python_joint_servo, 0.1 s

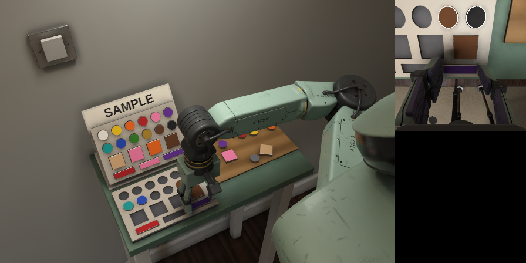R joints 54 96 -76 137 -76 95 -93, 535 84 40, 0 0 -100, -6 -100 0, 57. Torso joints 561. Base. Camera 63 354 833, 61 -35 -72, -51 -86 -1
arm.servo_j([0.944, 1.680, -1.328, 2.385, -1.319, 1.654, -1.615])
arm.gripper.move(0.057)
torso.move(0.561)
base.move(0.000, 0.000, 0.000)

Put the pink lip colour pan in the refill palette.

arm.servo_j([0.968, 1.696, -1.304, 2.353, -1.293, 1.667, -1.585])
arm.gripper.move(0.024)
